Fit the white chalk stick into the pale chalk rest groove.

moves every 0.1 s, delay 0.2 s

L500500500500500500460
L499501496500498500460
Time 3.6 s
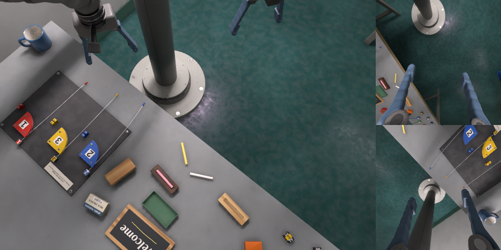C572 R439673364500600500405500469124e356605370 L545663382500600500595500531124e602599443

L498502489499495499460
L495505477496486499500
L493509464493476498460
L491511454490467498467
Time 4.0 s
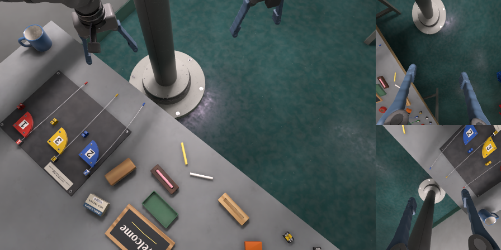C572 R439673364500600500405500469124e356605370 L545663380500600500594500533119e601598442

L490513450488462498500
L489513450487461500500
L489514451486461501500
L489514451486461502500
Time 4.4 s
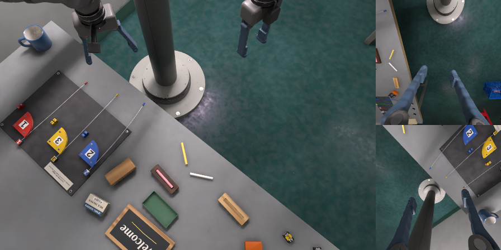C572 R439673364500600500405500469124e356605370 L542667364506599490574503567062e597596432

L488514451485461503500
L488514451484461505500e482505469
L489515451483462506500
L489516451483462507500
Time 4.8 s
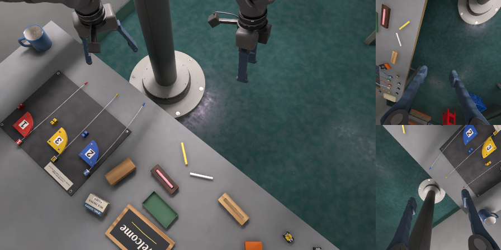C572 R439673364500600500405500469124e356605370 L539672347512597478536516592062e592597420

L489516452483463508500
L489517452482463509500
L489517452482464510500
L489518452481464511500
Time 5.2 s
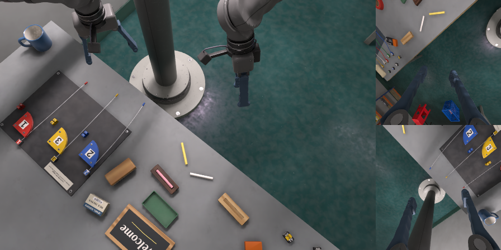C572 R439673364500600500405500469124e356605370 L535677330517593467490535593062e585600409

L489518453480465512500
L489519453480466513500
L489520454479467514500
L490521453479467515500
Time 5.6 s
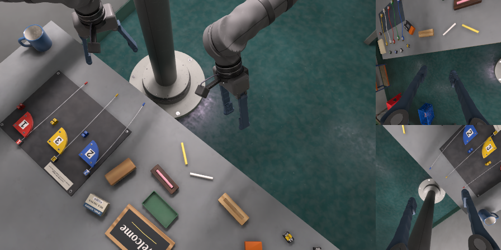C572 R439673364500600500405500469124e356605370 L532684314523587456449549570062e578608398

L490522454478468516500
L491523455478469517500
L491524456477470518500e474527481
L492526456477470519500e469519481
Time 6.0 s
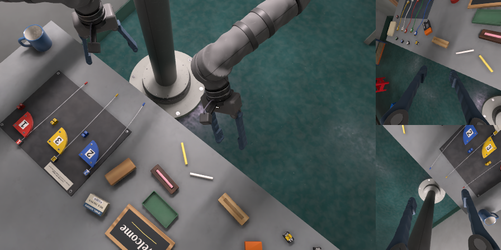C572 R439673364500600500405500469124e356605370 L528691298528579446419550531062e571618389

L492526456476471520500e465513481
L493528458476473521500e464516482
L495529460476474522500e464518484
L496531463477476521500e463522486
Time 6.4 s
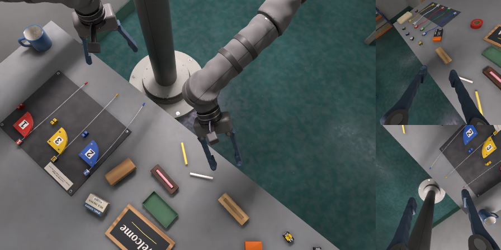C572 R439673364500600500405500469124e356605370 L526700283533570436406533488062e560627382

L498533465479479520500e463526488
L500531471484485515500e468528492
L502527478490491509500e477527496
L503520486495496504500e485521499
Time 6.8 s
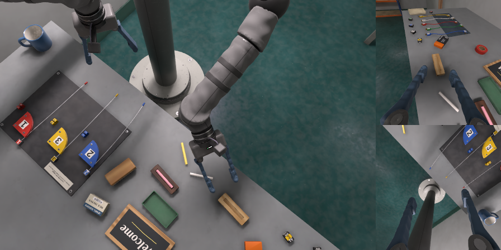C572 R439673364500600500405500469124e356605370 L525711270536560429410503457062e547634377

L502513493
L502506496
L501502499
hold
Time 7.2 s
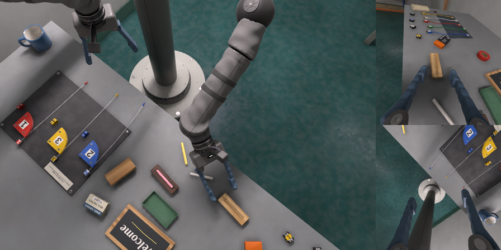C572 R439673364500600500405500469124e356605370 L525718265537558427413495452062e540642375

hold
hold
L500501499
L501503497
L503507494
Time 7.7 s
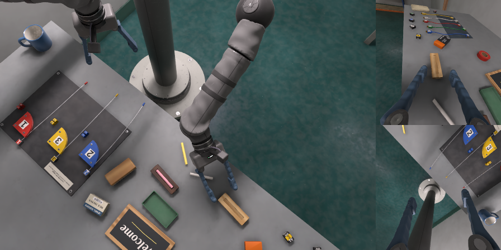C572 R439673364500600500405500469124e356605370 L525718265537558427413495452062e540642376

L505511492e490508499
L505514490e485509499
L504515489e483511499
L503515490
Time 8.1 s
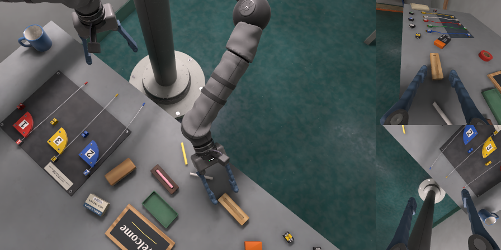C572 R439673364500600500405500469124e356605370 L527721263537558427413495452062e538644375

L503515493
L502512495
L501508497
L500505499
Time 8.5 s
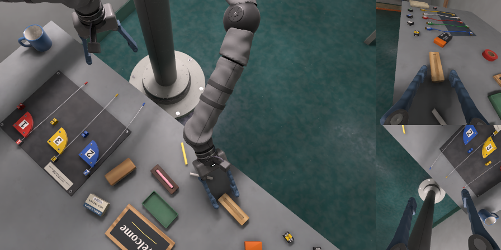C572 R439673364500600500405500469124e356605370 L528726260537558427413495452062e533649375

hold
hold
hold
L500500500500500500472
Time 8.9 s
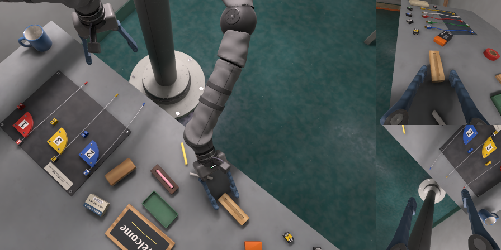C572 R439673364500600500405500469124e356605370 L528728259537558427413495452062e531651375

hold
hold
hold
hold
hold
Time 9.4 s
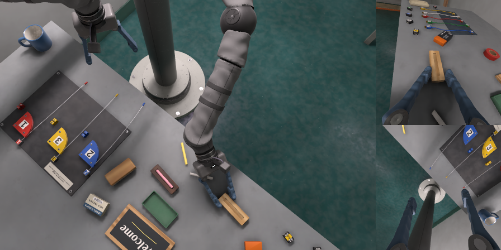C572 R439673364500600500405500469124e356605370 L528728259537558427413495452037e531651375

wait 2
L500500501
L500500503500498500500
L499500507500493500500
L499500511500488500500
L498500513500485500500
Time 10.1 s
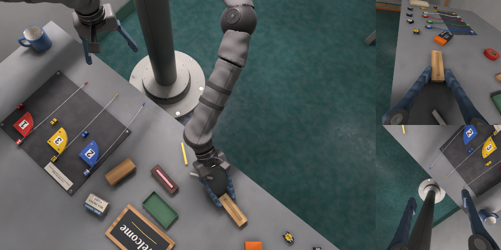C572 R439673364500600500405500469124e356605370 L528728260538557427413495451036e531651375

L499500514500483500500
L500500514500482500500
L499500514500483500500
L499500512500485499500
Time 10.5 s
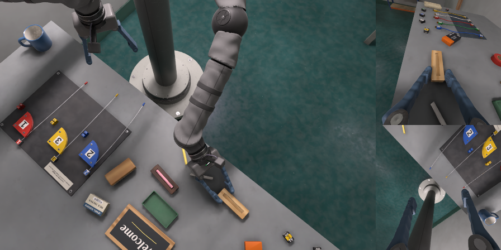C572 R439673364500600500405500469124e356605370 L528728264550557435423494436036e525652375

L499500510500488499500
L499500508500491499500
L499500505500495500500
hold
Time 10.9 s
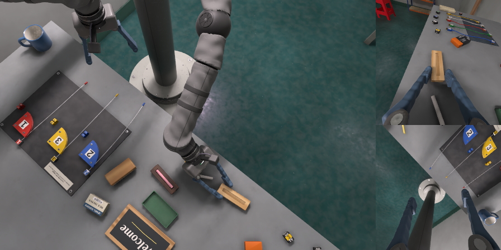C572 R439673364500600500405500469124e356605370 L527728268560557444435495424036e514655376

L500500501
hold
hold
hold
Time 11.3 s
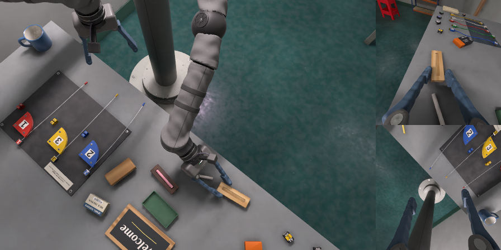C572 R439673364500600500405500469124e356605370 L527728269562557446437495422036e511656376

L501500500500500500511
hold
hold
L500500500
hold
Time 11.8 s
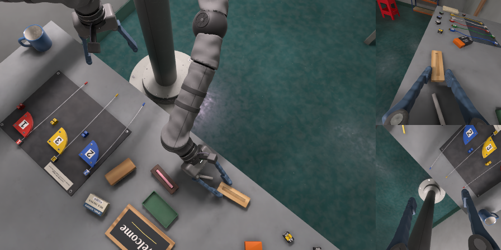C572 R439673364500600500405500469124e356605370 L527728269562557446437494422036e512656376

hold
L499499500
L498495500
L497489501501501500500
L494485502503508500500
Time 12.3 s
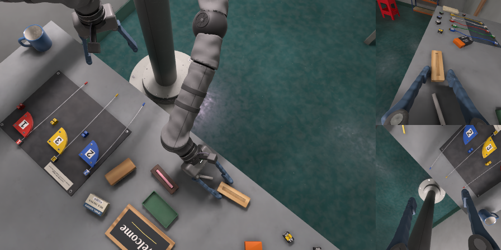C572 R439673364500600500405500469124e356605370 L527728269562557446437495422047e512656376

L491484504505516501500
L489484506507524501540
L486486507509529502540
L483488508510532502540
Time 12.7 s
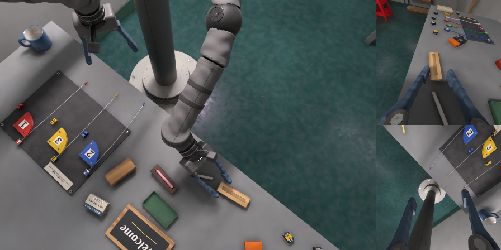C572 R439673364500600500405500469124e356605370 L525723270555559442429497430047e521648374

L481490509511533502540
L480493510511534502540
L479495510511535503536e540483511
L479498510511534503500
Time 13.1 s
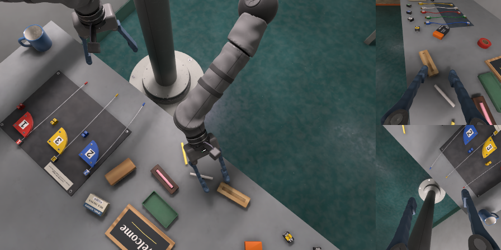C572 R439673364500600500405500469124e356605370 L519719272531567433408502460071e541637375

L479500510510533503500
L481502509509530502500
L485504508507525502500
L489504506505518502500
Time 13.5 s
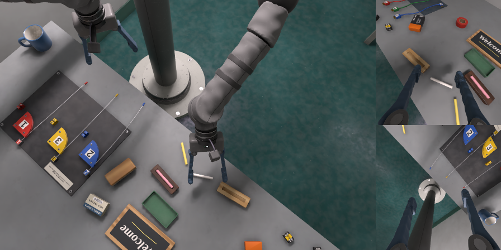C572 R439673364500600500405500469124e356605370 L512718276503576435400502499095e553632379

L492504504503511501500
L496503502
L498502501501502500500
hold
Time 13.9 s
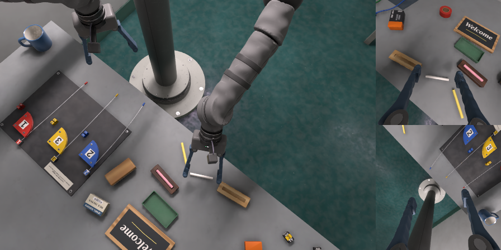C572 R439673364500600500405500469124e356605370 L508720278489580441402500519095e556632380

hold
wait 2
L500504500
L500510500
L500516500
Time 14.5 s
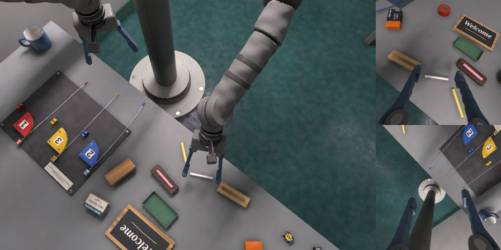C572 R439673364500600500405500469124e356605370 L507720278488580441402500520095e556632380

L499518499
L499517500
L499515500
L500509500
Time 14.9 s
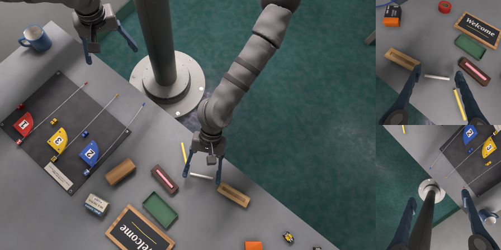C572 R439673364500600500405500469124e356605370 L508724278488580441402500520095e555635380

L500506500
hold
hold
hold
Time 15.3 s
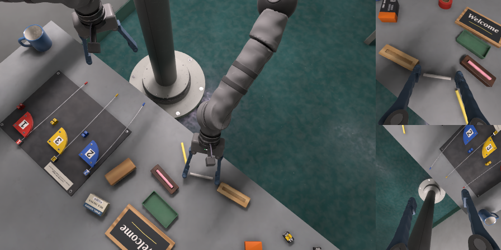C572 R439673364500600500405500469124e356605370 L507728278488580441402500520095e554638380

L500500500500500500481
hold
hold
hold
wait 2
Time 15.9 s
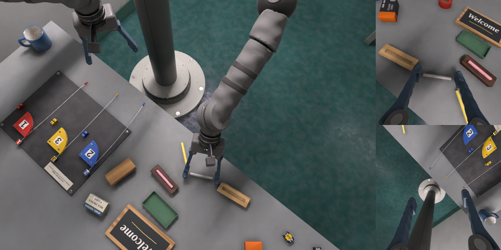C572 R439673364500600500405500469124e356605370 L507729278488580441402500520083e554638380

hold
hold
L501498500
L502493500
L507481498499502501500
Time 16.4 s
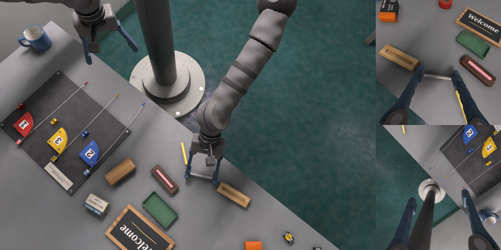C572 R439673364500600500405500469124e356605370 L507728278488580441402500520077e554638380

L513470495498505501500
L525466492496509502500
L529473491495511502500e526490512
L522485494e518496509
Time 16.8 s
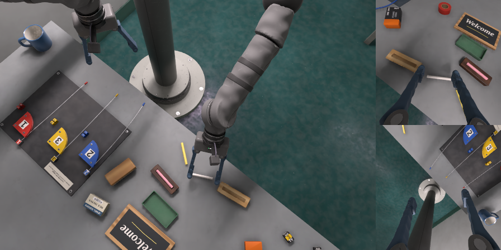C572 R439673364500600500405500469124e356605370 L510721277485579440403500523076e557635381

L509494497
hold
hold
L497500501500499500519
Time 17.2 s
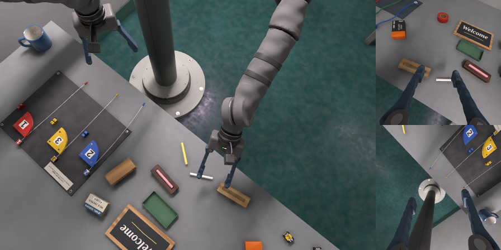C572 R439673364500600500405500469124e356605370 L517716275479576439405499532076e563633384

L492500502501497500500
L482501505503494499500
L475504507504491498500
L476513507504491498500
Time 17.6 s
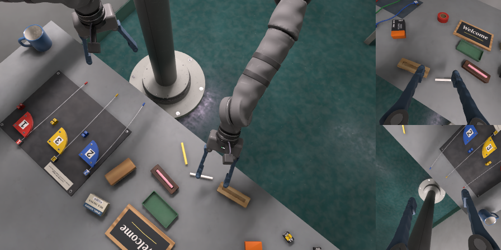C572 R439673364500600500405500469124e356605370 L515716276480577439405499530076e563632384

L483522505503493498500
L492527503
L496527502
L499522501
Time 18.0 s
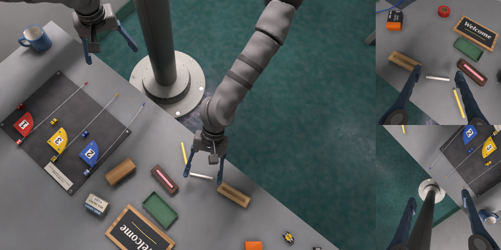C572 R439673364500600500405500469124e356605370 L508721277487580441402500521095e556632380

L500517500
L500509499
L500505500
hold
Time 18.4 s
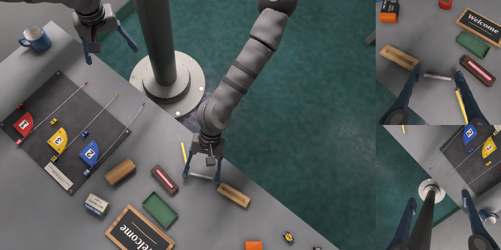C572 R439673364500600500405500469124e356605370 L507728278488580441402500520095e554637380

hold
hold
L501500500500500500481
hold
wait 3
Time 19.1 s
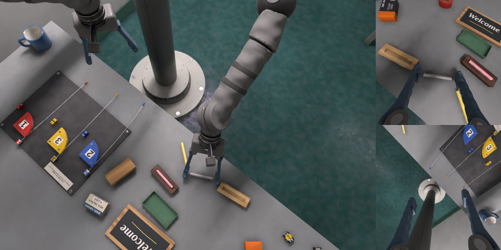C572 R439673364500600500405500469124e356605370 L507729278488580441402500520095e553638380

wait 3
L500497500
L501491500
L506480498499502501500
L513471496498505501500e517482506
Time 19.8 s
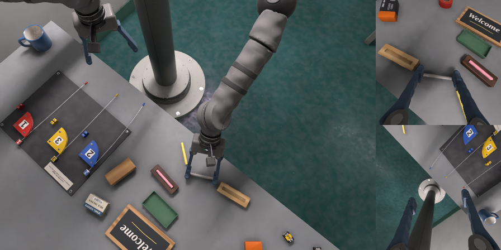C572 R439673364500600500405500469124e356605370 L507729278488580441402500520079e554638380

L525467493496509502500
L536469490495513503500
L544478488494515503500
L548486486493516503500
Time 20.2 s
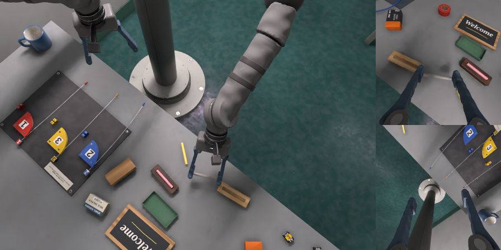C572 R439673364500600500405500469124e356605370 L511720277485578440403500525079e558633381

L546495486493516503500
L543502487493514503500
L534507490494510502500
L525510493496506501500
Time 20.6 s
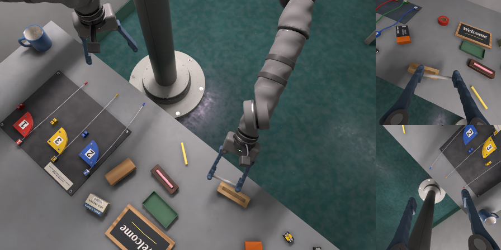C572 R439673364500600500405500469124e356605370 L527714272471574439409499542079e568638388

L514508496
L507506498
hold
L501501500
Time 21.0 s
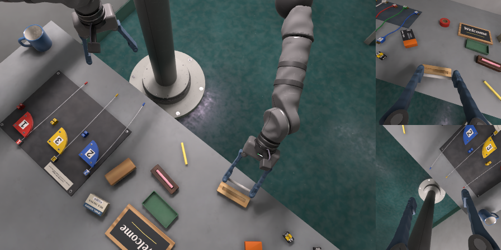C572 R439673364500600500405500469124e356605370 L537717270464570438413500550079e569648390

hold
hold
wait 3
L498499496
L495499492
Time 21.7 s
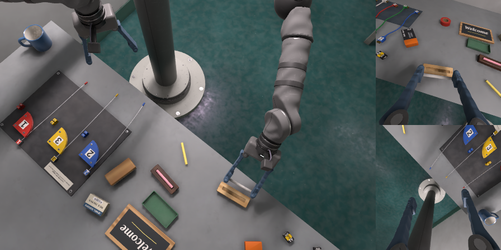C572 R439673364500600500405500469124e356605370 L538718270464570438414500550079e569648390

L491500484
L488504480
L489511483499500500500
L494519491
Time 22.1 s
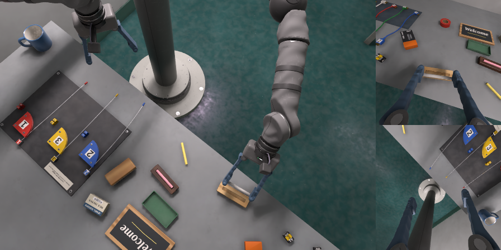C572 R439673364500600500405500469124e356605370 L536718266463570438414500551079e565649388

L499520497
L501517499
L499511499
hold
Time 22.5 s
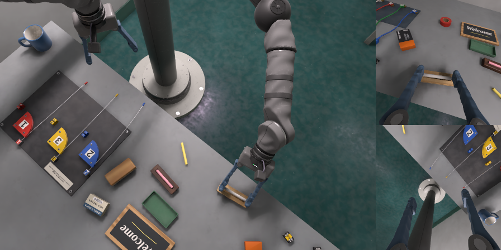C572 R439673364500600500405500469124e356605370 L534722263463569438414500551079e556653384

hold
L500501500
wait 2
L500500500
L500499500500500500511
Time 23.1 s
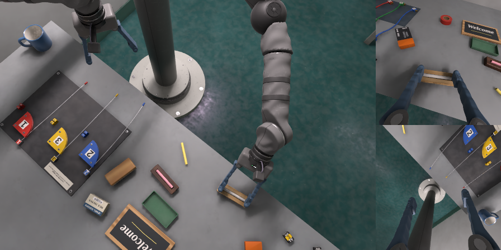C572 R439673364500600500405500469124e356605370 L534725263464569438414500551079e553655383

hold
hold
L500500500
L500500500
L500496500
